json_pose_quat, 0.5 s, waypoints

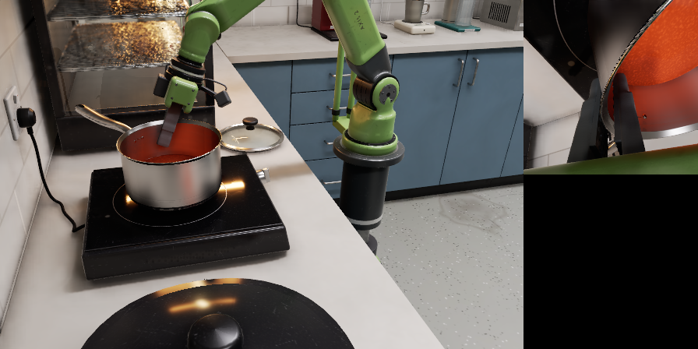R 491 106 136, 38 8 -92, 5 99 11, 8. Camera 517 952 520, -22 -85 -47, -97 25 1
{"arm": {"position": [0.491, 0.106, 0.136], "rotation": [0.194, 0.036, 0.979, 0.049], "gripper": 0.008}}

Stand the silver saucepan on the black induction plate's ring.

{"arm": {"position": [0.496, 0.092, 0.109], "rotation": [0.194, 0.053, 0.979, 0.044], "gripper": 0.001}}
